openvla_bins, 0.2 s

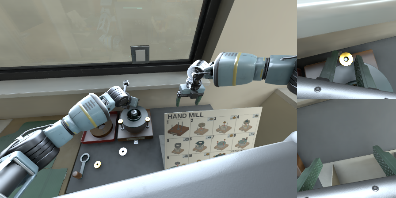R 215 24 646, 1 71 70, 100 -8 6, 98. L -89 23 705, 22 16 96, 94 25 -25, 32. Base. Head -12 45. Camera 1436, 0 -71 -71

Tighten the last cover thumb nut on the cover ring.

128 128 128 128 128 128 228 128 129 128 126 106 106 74 128 128 128 128 128
